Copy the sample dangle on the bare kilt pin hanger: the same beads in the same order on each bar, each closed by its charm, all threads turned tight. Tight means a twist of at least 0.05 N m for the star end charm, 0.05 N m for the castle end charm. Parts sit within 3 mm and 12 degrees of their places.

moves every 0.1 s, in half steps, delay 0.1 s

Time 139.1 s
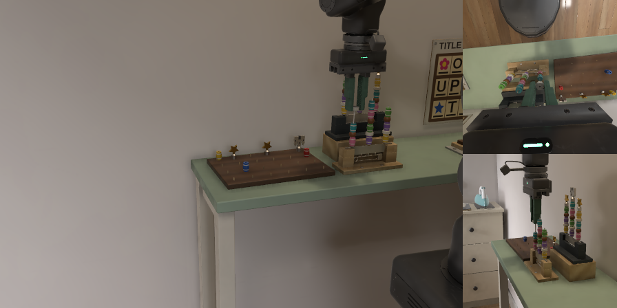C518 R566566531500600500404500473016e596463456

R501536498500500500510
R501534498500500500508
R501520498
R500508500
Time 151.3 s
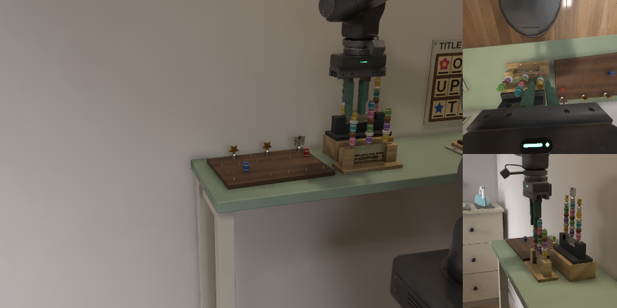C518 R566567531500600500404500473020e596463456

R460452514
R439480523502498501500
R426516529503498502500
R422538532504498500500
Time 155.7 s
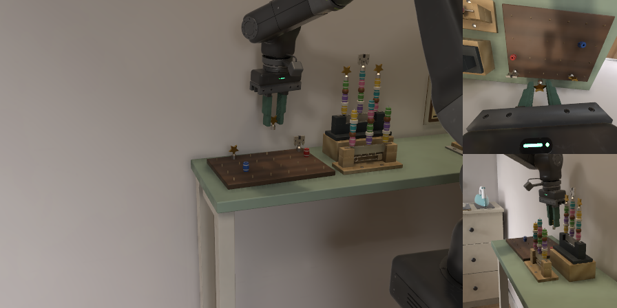C518 R524576548495600508413500450024e570475477

R563414487500448500500
R571422485500448500500
R576428484498448499500
R582434482499448497500
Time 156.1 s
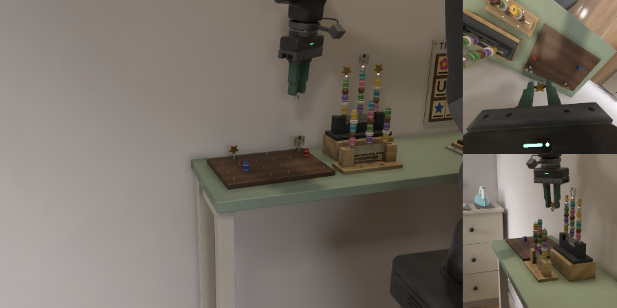C518 R538558546492600506439500420024e583468468

R586440482501450498500
R592448481500450500500
R596456481498448499500
R599470480499448497500
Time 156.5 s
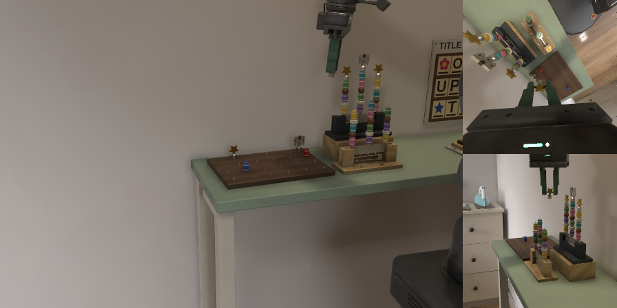C518 R557546542491600503475500403024e595463458

R601488480501448498500
R599514480500448500500
R588540483500450500500
R564564488501450498500
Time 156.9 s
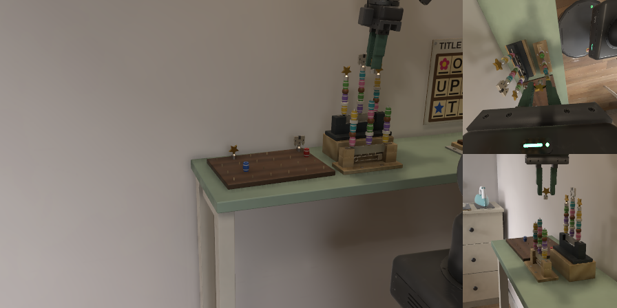C518 R579545537490600499514500401024e602462451

R540576491501450498500
R519564495499458497500
R506540497501472498500
R501518498500486500500
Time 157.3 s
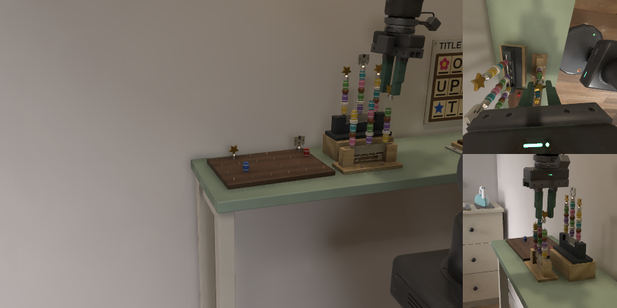C518 R587560536492600496548500412023e602462455

hold
hold
R501500498
R501500498502500501500
R500500500512500507500
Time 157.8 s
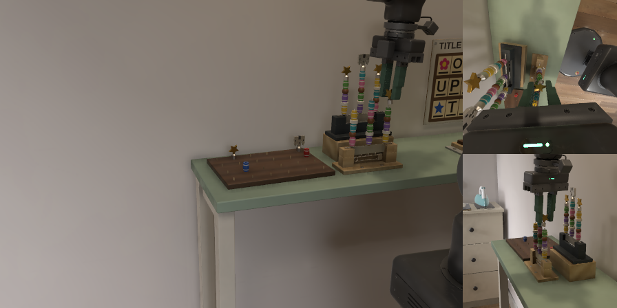C518 R587561536492600495550500413023e602463456

R500498500521500512500
R501498498522500510500
R500498500518500508500
hold
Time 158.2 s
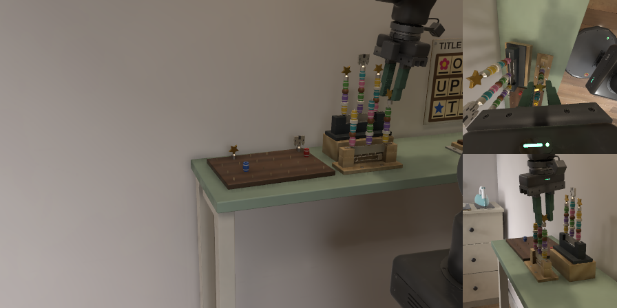C518 R587561536486599507549514414023e604462449

hold
hold
hold
hold
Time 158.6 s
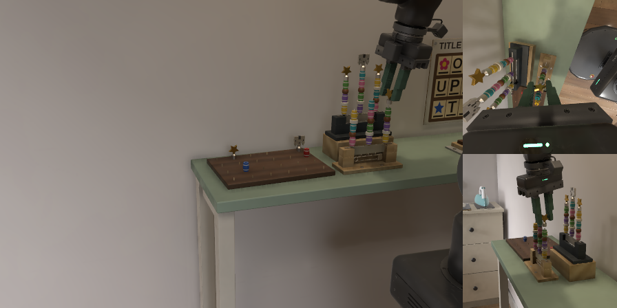C518 R586561536484598511549518415023e605461447

R498502499
hold
R498502499
hold
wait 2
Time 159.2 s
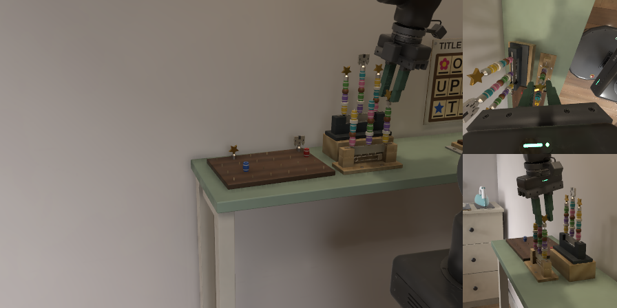C518 R586561536484598511549518415023e604462448

R501500498
R501504498501500503500
R500508500
R500510500
R500498500
hold
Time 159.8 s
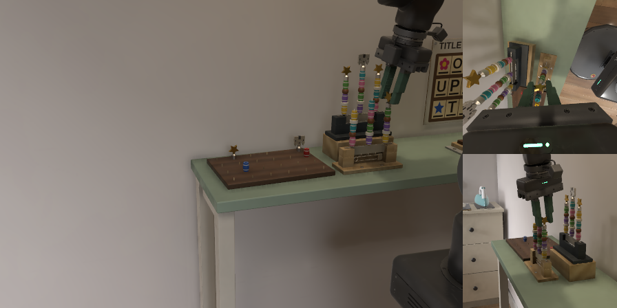C518 R586563536483598512549519415024e604462448

hold
hold
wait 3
R501496498
R501494498
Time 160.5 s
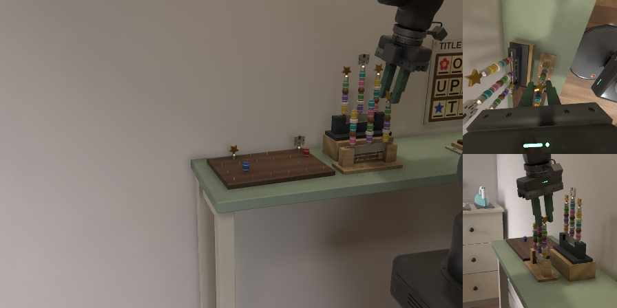C518 R586562536483598512549519415024e604462448

R501496498
R501500498
R501506498
R501510498
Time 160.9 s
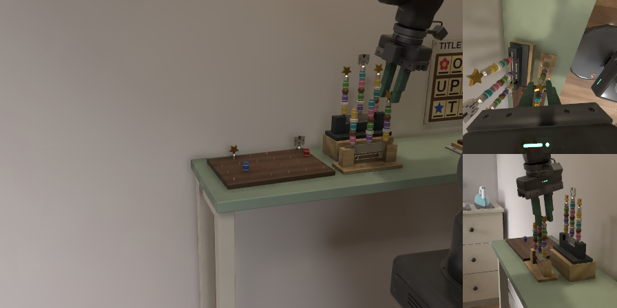C518 R586562536483598512549519415024e604461447

R501510498
hold
R501500498
hold
hold
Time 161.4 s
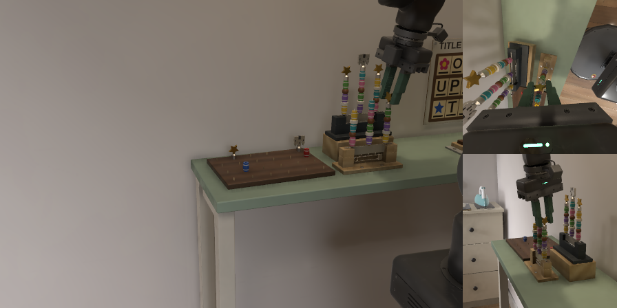C518 R586563536483598512549519415024e604462448

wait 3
R499500497498532499500
R498500499498566499500
R499500497498578499500
R500500500498578499500
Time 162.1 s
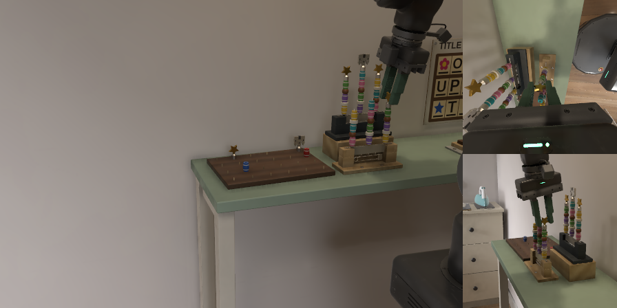C518 R586563536486598516527519405024e605461446

R500500500498578499500
R500500500499572502510
R499500497499544502500
R499500497500516500500
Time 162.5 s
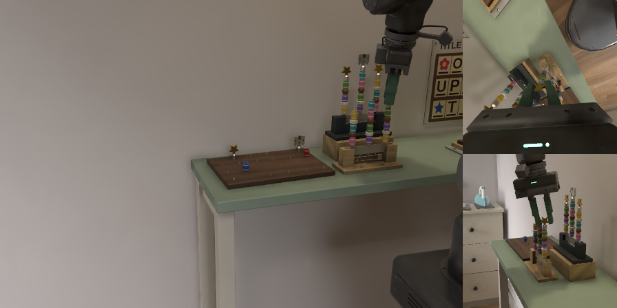C518 R586563537497598521470519406024e605461445

R500500500
R500498500497492501500
R500498500491462500500
R501498498486428497500
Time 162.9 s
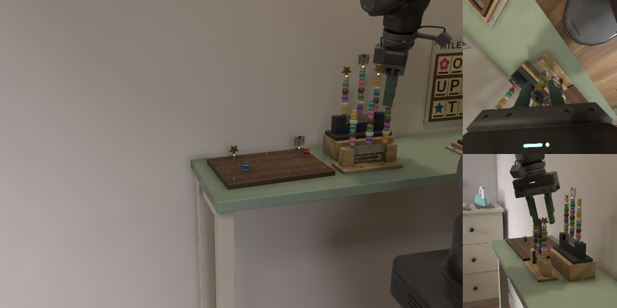C518 R586563536498598520466518408034e604461445

R501500498485414494500
R501498498484412491500
R501498498486412488500
R500498500489418487466
